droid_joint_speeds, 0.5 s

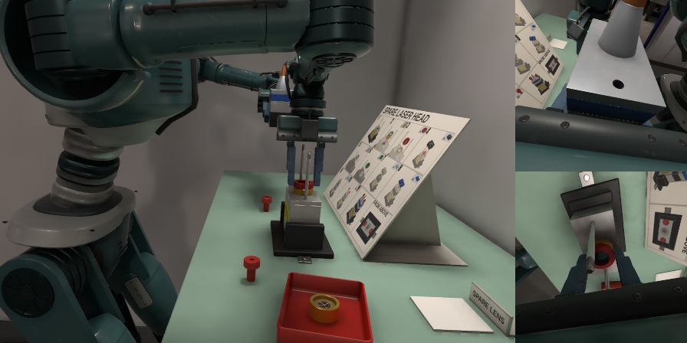R joints 96 11 -99 102 -86 89 0, 376 -1 128, 1 -14 -99, 100 1 1, 39. L joints 91 89 -101 122 -24 56 -86, 336 196 228, 0 -94 -34, -100 -1 0, 56. Torso joints 421. Base. Camera 276 -717 304, 1 97 -22, 100 0 5

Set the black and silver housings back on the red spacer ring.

[-0.01, 0.00, -0.01, 0.00, -0.01, -0.01, 0.00, 0.52, 0.00, 0.00, 0.00, 0.00, 0.00, 0.00, 0.00, 0.64, 0.000, 0.000, 0.000, 0.000]
